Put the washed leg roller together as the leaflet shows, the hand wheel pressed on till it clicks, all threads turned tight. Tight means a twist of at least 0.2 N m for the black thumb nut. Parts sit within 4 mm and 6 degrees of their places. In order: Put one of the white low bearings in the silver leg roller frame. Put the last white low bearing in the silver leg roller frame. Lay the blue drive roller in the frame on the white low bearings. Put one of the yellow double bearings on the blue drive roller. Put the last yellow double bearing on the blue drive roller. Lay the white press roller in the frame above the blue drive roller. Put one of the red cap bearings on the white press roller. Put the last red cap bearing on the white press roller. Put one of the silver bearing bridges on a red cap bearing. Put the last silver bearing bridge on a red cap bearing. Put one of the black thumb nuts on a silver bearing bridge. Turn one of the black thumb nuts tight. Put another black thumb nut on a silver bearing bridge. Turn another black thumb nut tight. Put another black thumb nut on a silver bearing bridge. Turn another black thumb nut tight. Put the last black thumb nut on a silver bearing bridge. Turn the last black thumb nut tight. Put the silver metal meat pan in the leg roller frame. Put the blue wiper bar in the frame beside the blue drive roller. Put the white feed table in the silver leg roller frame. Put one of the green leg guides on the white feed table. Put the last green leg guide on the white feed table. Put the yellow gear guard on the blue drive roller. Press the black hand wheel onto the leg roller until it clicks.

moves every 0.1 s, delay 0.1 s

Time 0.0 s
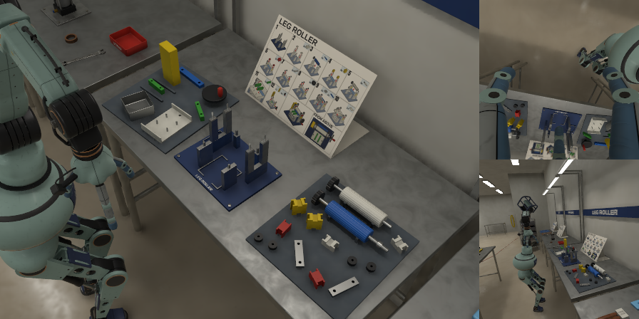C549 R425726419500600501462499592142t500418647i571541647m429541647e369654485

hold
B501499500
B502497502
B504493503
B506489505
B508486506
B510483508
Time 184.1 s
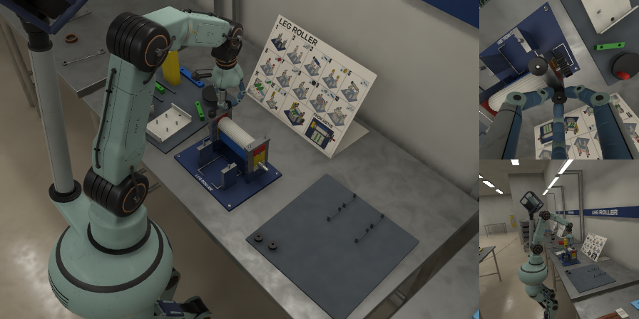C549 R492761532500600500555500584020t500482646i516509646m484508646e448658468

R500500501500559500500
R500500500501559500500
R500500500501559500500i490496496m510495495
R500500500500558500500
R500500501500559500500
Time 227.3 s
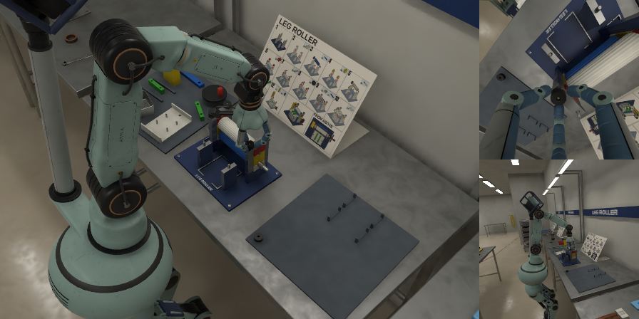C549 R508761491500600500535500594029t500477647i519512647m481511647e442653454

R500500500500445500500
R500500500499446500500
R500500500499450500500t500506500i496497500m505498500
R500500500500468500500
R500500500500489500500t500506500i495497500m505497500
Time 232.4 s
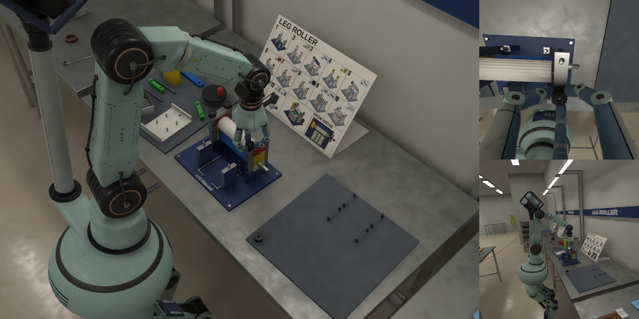C549 R508761491500600500520500402028t500478646i520509646m482513646e442654454

Rm498499500
R500494500
R500482500
R501474497500497500500t500497500i502501500m498501500
R503472491500490500500
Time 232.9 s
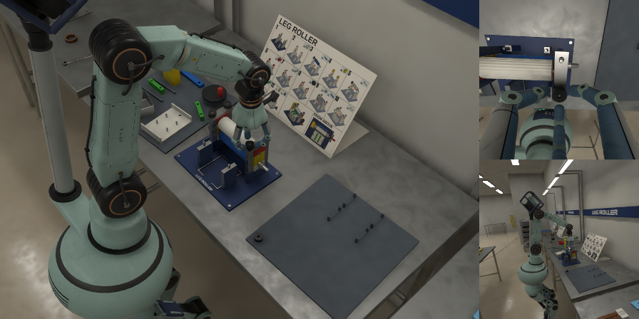C549 R508756490500600500521500402033t500476646i521512646m479512646e439653452

R506481484500483500500
R508493476500475500500
R509505470499468500500
R509515467499465500500
R509522465499464500500
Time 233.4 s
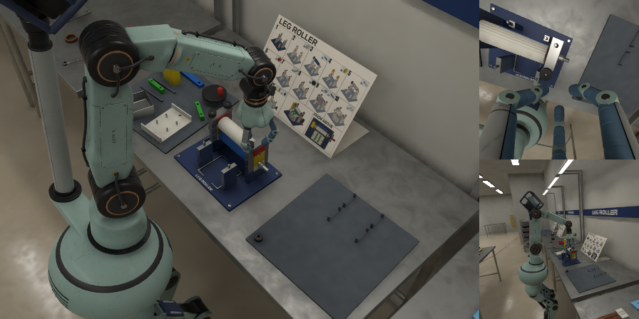C549 R511751478500600500561500421037t500473646i523513646m477514646e437652451

R507527463499464500500
R505529463499464500500
R503531462499464499500
R501534462500464499500
R499537462500463500500
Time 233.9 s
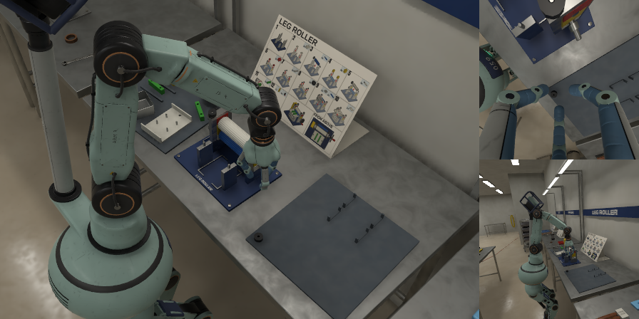C549 R514767458500600500597500478037t500473646i523513646m477514646e444654451

R498537464499465500500
R497537466499467499500
R496533472499472499500
R497526482499481500500
R498516491499490500500
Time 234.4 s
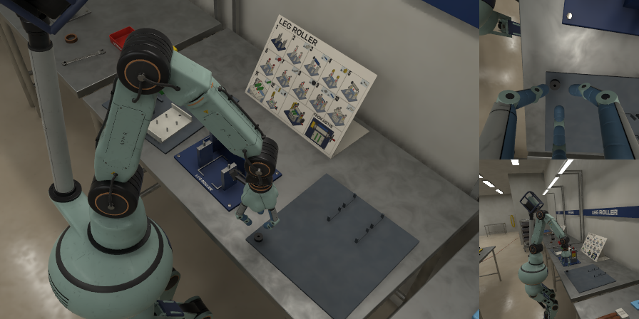C549 R512786440500600501593500536037t500473646i523513646m477514646e457657449

R499507497
hold
hold
hold
R501508500500499500500
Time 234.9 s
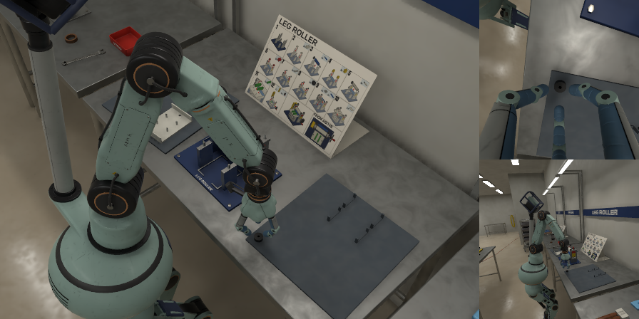C549 R512789439500600500591500541037t500473646i523513646m477514646e459658448

R502515500
R502519500
R501519500
R500516500
R500511500500500499500
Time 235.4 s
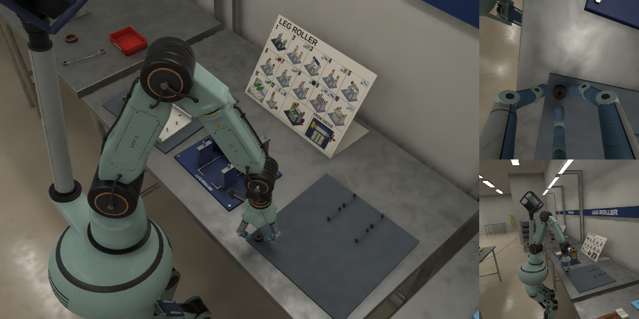C549 R513797439500600500591500542037t500473646i523513646m477514646e467662448

hold
R500501500
hold
Rt500511500i491495500m510494500
hold
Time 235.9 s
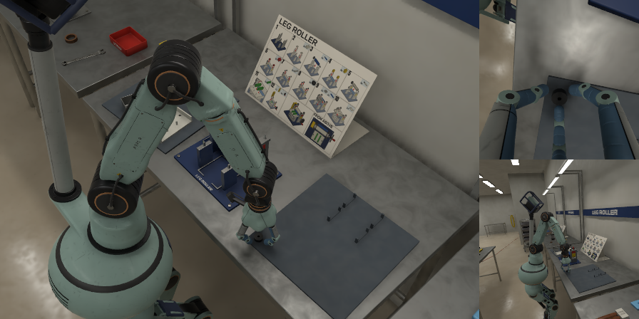C549 R513800439501600500591499542033t500476646i521512646m479513647e468662448

Rt500502499i498499499m502498499
Rt500504498i494496497m506496497
Rt500507497i490494495m510494495
Rt500508497i489494495m511494495
Ri490495496
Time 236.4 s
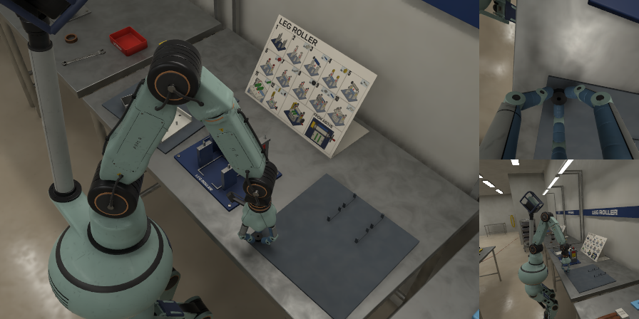C549 R513799439501600500591499542020t500481646i516509645m485509646e468662448

hold
hold
R501487502500497500500
R502473506500493500500
R504466514500482500500
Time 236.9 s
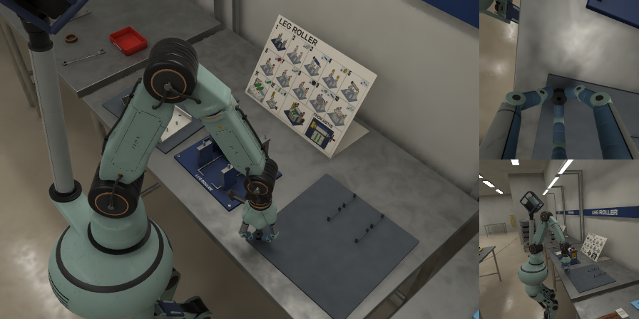C549 R513794440501600500589499546020t500482646i516509646m485509646e463660449

R507465522500470500500
R509468526499464500500
R509472528499463501500
R508475528500463501500
R507477528501463500500
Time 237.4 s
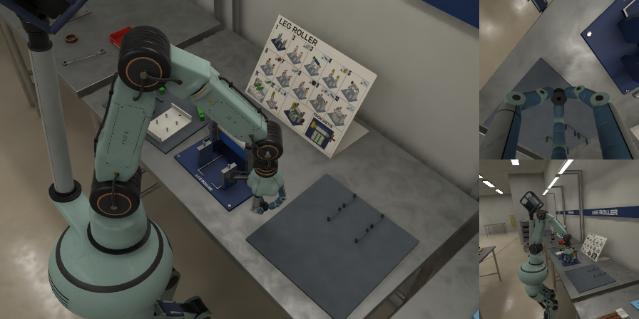C549 R518777454500600499542500591020t500482646i516509646m485509646e452656452

R506479529500463500500
R505480530500462500500
R504480529500462501500
R503482528500463501500
R502483529500462500500
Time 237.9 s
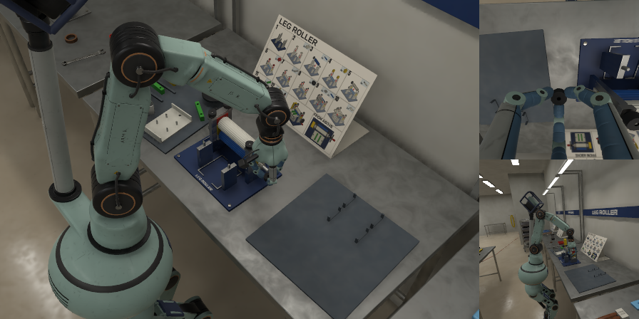C549 R520766470500600499472501596020t500482646i516509646m485509646e449655454

R501483528501462500500
R500484528501462500500
R500485528500463500500
R499485527500463500500
R498486526500462501500
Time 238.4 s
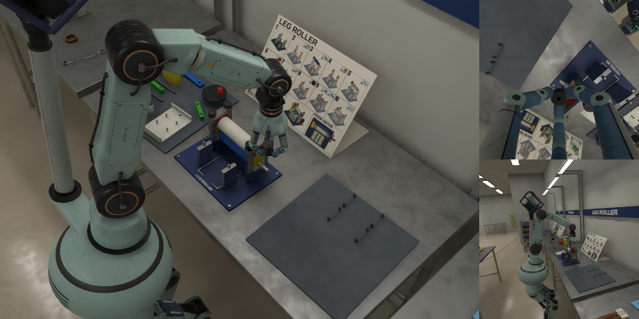C549 R521757485501600500415501553020t500482646i516509646m485509646e448655455

R498488525500462500500
R497490525500463500500
R496492523500466500500t500507497i491494495m509495496
R497496519500470500500
R498502513500479500500
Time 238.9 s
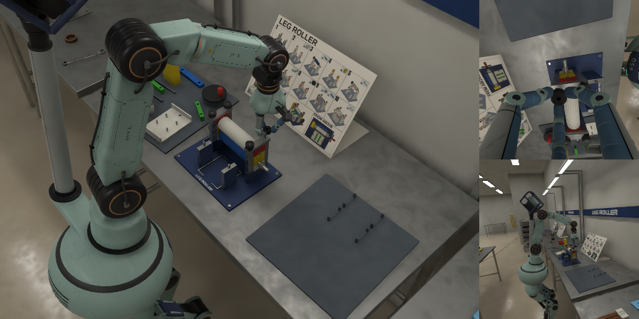C549 R519752498501600499401501488020t500482646i516509645m485509646e449656458

R499505508501487500500
R499504503t500506498i493495497m507496497
Rt500505498i494496497m505497497
R500500500500500500500
hold
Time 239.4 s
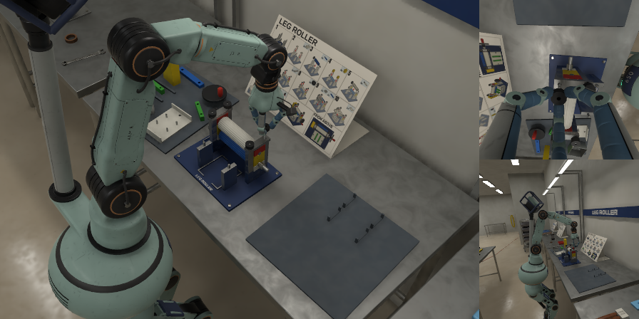C549 R519753500501600500403501477021t500481646i516509646m484509646e449656459

R500501500i494496497m506497498
R500502500500498500500
R500504499500495500500
R500505499500495501500
R500505500500495501500
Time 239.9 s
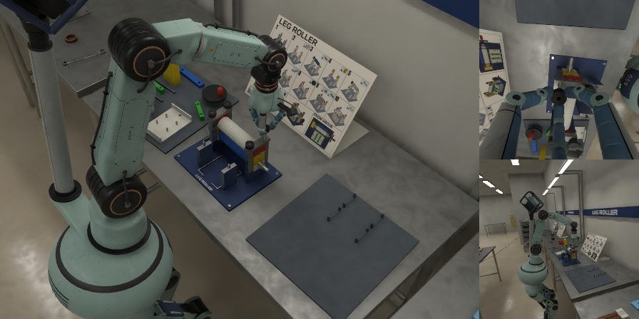C549 R519755500500600500404500471021t500481646i516509646m484509646e450656459

R500505500500496500500
R499505500500497500500
R499505500
R500504500
R501504500
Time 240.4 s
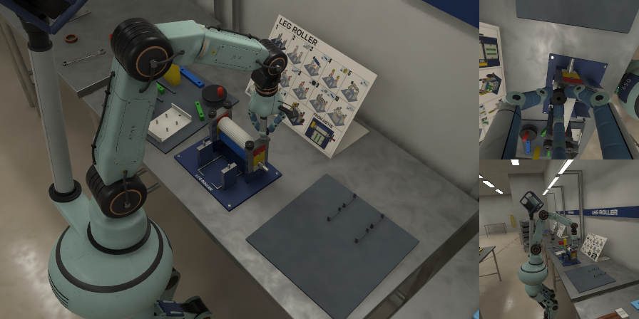C549 R518758500500600500406500467021t500481646i516509646m484509646e451657460

R500505500
R500505500
R500505500
R500505500
R500504500
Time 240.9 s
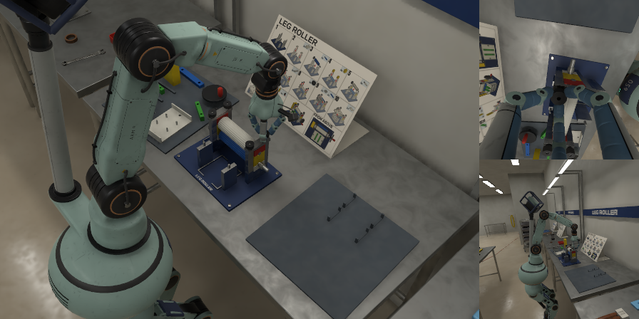C549 R519760500500600500406500467020t500481646i516509646m484509646e452657460

R500500500i492496497m506496497
Rt500506497i492495496m507495496
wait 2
Rt500506498m507496497
hold
Rt500505498i494497497m505497498
R500500500500517500500
R501500500500542499500
R501500500500555499500i493496497m505496497
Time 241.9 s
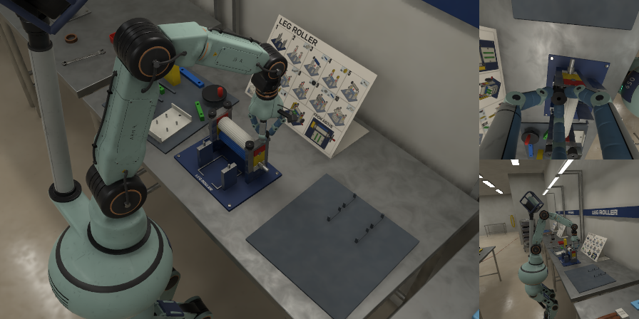C549 R519760500500600500401500486021t500481646i516509646m484509646e452657460

R500500500501558500500t500506498i492495497m507495497
R500500500501557500500t500507497i491495496m508494496
R500500500500558500500i490495495
R500500500500558500500
R500500500501558500500
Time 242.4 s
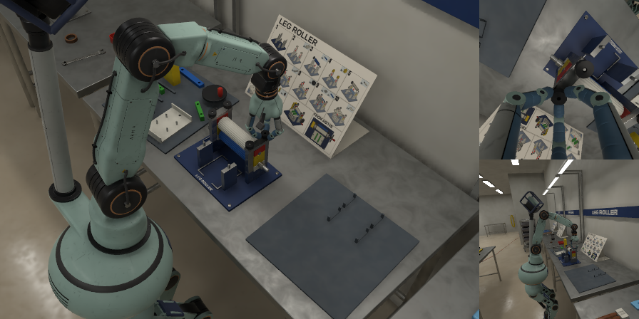C549 R519760500501600500443501582020t500481646i516509646m484509646e452657460

R500500500501559500500
R500500500501559501500
R500500500501558501500
R500500500500559500500
R499500500500558500500
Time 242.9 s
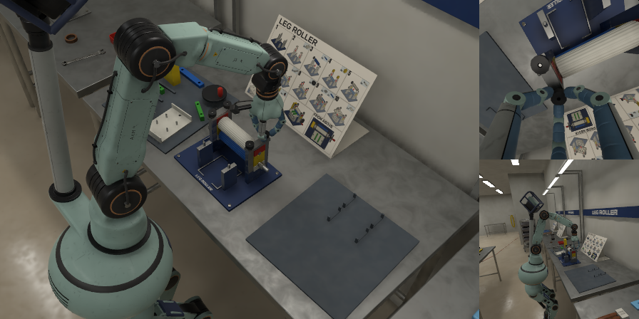C549 R519760500500600500549500587020t500481646i515509645m484508646e452657460

R499500500501558500500
R499500500501558500500
R499500501500558500500
R500500501500559500500
R500500501501558500500m510494495
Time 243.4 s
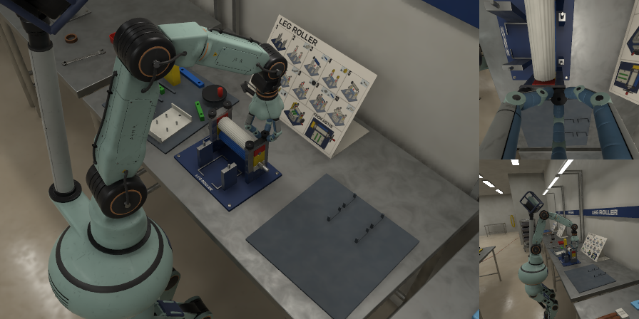C549 R519760500500600499600500495020t500482646i515509645m484509646e452657460

R500500501501559500500
R500500501501559500500
R500500501501559500500
R500500501500558500500
R500500501500558500500
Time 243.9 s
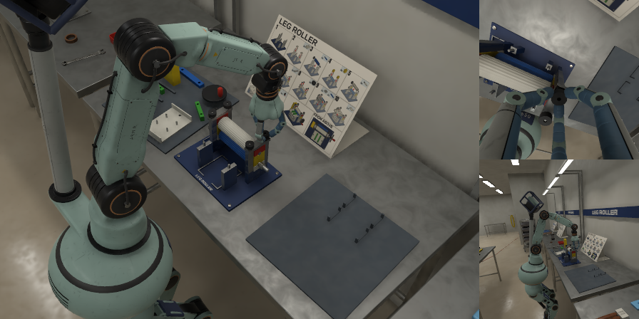C549 R519760500500600500539500408020t500482646i515509645m484509646e452657460

R500500501501559499500
R500500501501559499500
R500500501500559500500i492495496m508494496
R501501501500541500500t500503499i496498498m504497498
Rt500499500i500501500m499500500
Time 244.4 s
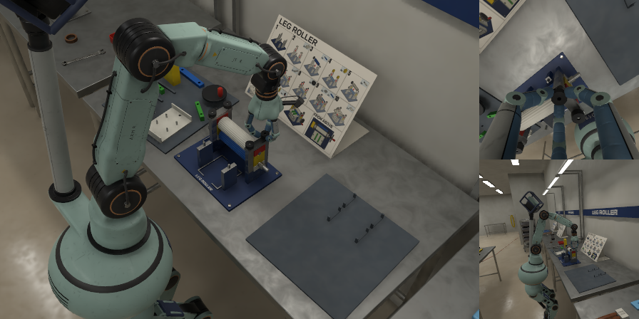C549 R519760500500600500437500422020t500482645i516509646m484509646e452657460

R500500500500485500500t500497500i501501500m498501500
R500500500500459500500t500498500
R501500500500445500500
R500500500499442500500
R500501500499442500500
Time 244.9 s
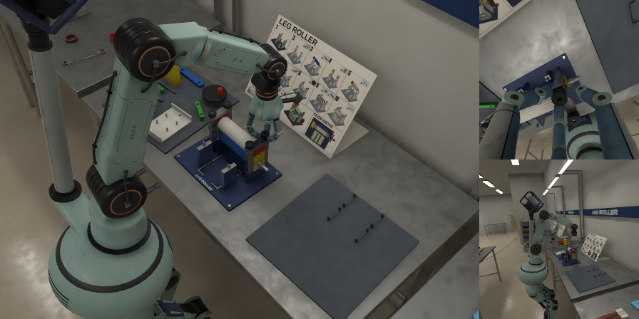C549 R519760500500600500489500401025t500480646i517511646m482510646e452657460

R500500500500441500500
R500500500500442500500
R500500500500441500500
R500500500499441500500m499500500
R500500500499441500500
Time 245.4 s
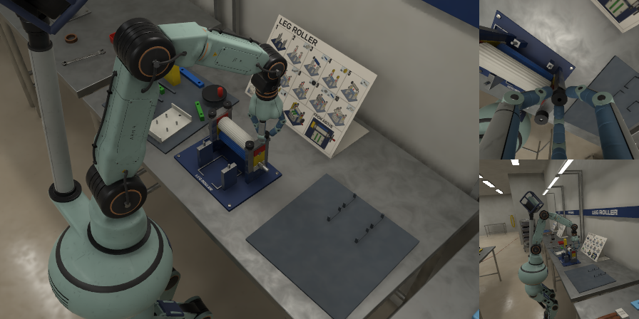C549 R519761500500600500584500446025t500480646i517511646m482510646e452657460

R500500500500442500500
R500500500500442500500i501500500m500501500
R500500500499441500500
R500500500499441500500t500499500m500501500
R500500500499443500500t500498501i501501501
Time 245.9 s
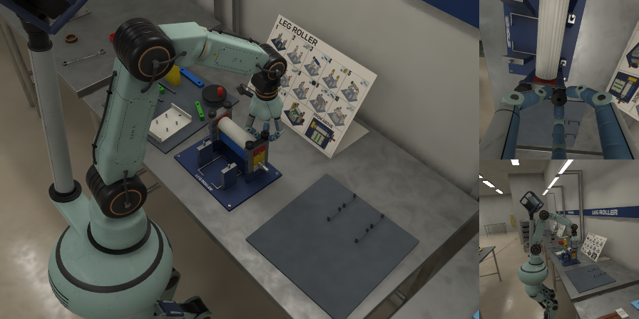C549 R519761500500600500585500552026t500479646i518511646m482511646e452657460

R500500500500442500500
R500500500500442500500m499500500
R500500500499442500500i501500500
R500500500499442500500
R500500501499441500500
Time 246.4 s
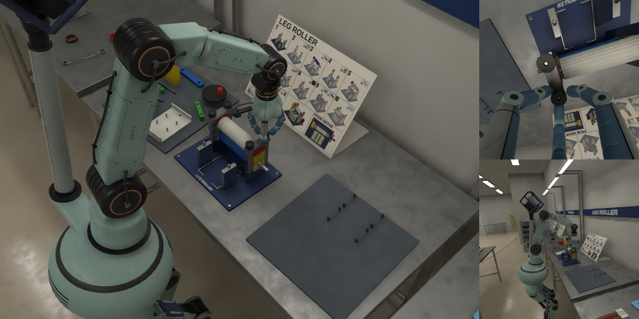C549 R519760500500600500491500600029t500478647i519511647m481511646e452657460

R500500500500442500500
R500500500500442500500
R500500500499442500500
R500500500499441500500
R500500500500442500500
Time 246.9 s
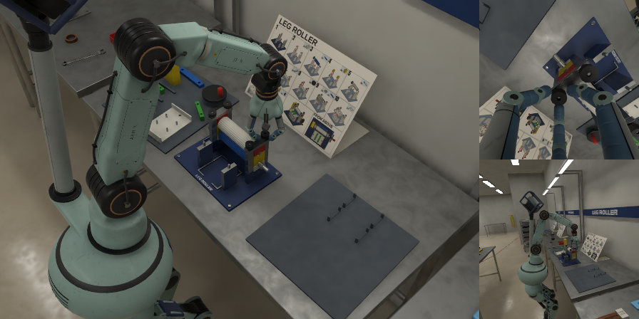C549 R519761500500600500406500535029t500478647i520511646m481511646e452657460

R500500500500443500500t500502500i498499500m501499500
R500500500500459499500t500505500i496498500m503498500
R500500500500482499500t500505500
R500500500500496500500t500505500i500499500m504498500
Rt500500499
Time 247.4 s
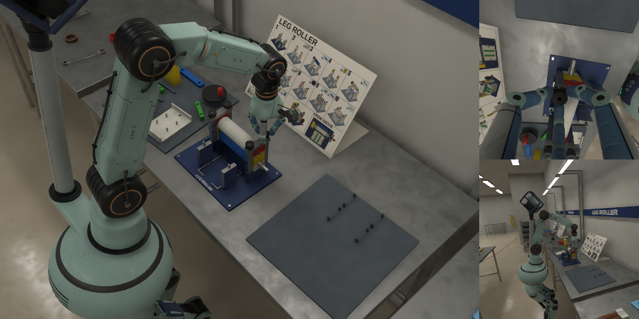C549 R519760500501600500406501466023t500481647i518511647m483510646e452657460

Rt500502499i499499499
Rt500505498i493496497m503498498
R500500500500501500500t500508498i490494496m506496497
R500500500500518500500t500508497
R500500500500541500500t500507497m506496497
